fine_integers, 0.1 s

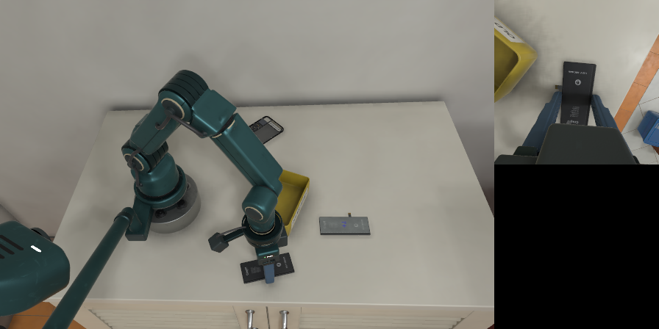R 232 -153 12, 0 0 -100, 24 -97 0, 44. Camera 267 -475 732, -9 63 -77, 100 5 -8
23165,-15300,1248,-31159,-3869,-13,4405

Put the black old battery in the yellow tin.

23164,-15299,2648,-31087,-4412,-13,3805
